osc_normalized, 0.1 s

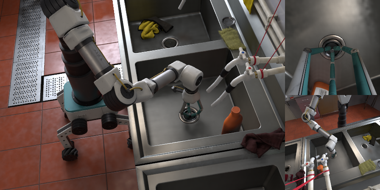R 505 -340 7, 0 0 -100, 88 48 0, 9, tips 0 -13 200, 9 4 200, -9 5 199. Base. Camera 244 -1225 1441, 3 59 -81, 98 -16 -8

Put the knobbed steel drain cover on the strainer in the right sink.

[-0.002, 0.006, 0.012, 0.000, 0.000, 0.000, 1.00, 0.000, 0.000, 0.000, 0.000, 0.000, 0.000, 0.000, 0.000, 0.000, 0.000, 0.000, 0.000]
